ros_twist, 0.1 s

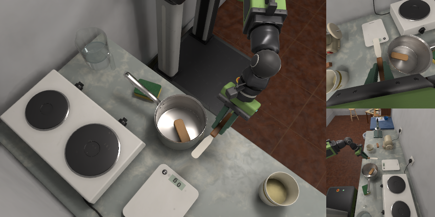R 336 -566 988, -3 -51 -86, -100 6 -1, 19. Camera 397 -909 1852, -25 30 -92, 77 64 -1

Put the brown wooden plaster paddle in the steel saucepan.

twist: {linear: {x: -0.139, y: 0.000, z: -0.027}, angular: {x: 0.18, y: -0.06, z: -0.70}}
gripper: {position: 0.000}
